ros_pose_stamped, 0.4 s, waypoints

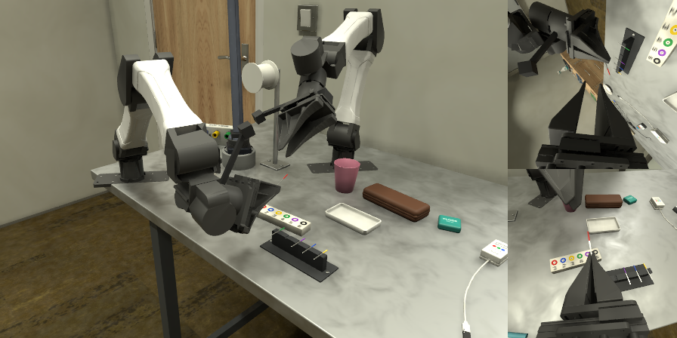R 397 36 115, -36 82 -45, 84 49 21, 1. L 355 62 180, 81 -30 -51, -19 69 -70, 22. Camera 1060 -93 453, -91 12 -40, 13 99 0
right_pose: {position: {x: 0.3974, y: 0.0357, z: 0.1147}, orientation: {x: -0.374, y: -0.764, z: -0.337, w: 0.404}}
right_gripper: {position: 0.0005}
left_pose: {position: {x: 0.3546, y: 0.0619, z: 0.1799}, orientation: {x: -0.256, y: 0.830, z: -0.302, w: 0.393}}
left_gripper: {position: 0.0215}

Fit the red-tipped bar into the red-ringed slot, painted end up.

right_pose: {position: {x: 0.3813, y: 0.0287, z: 0.1398}, orientation: {x: -0.368, y: -0.704, z: -0.376, w: 0.477}}
right_gripper: {position: 0.0000}
left_pose: {position: {x: 0.3546, y: 0.0619, z: 0.1799}, orientation: {x: -0.254, y: 0.832, z: -0.300, w: 0.391}}
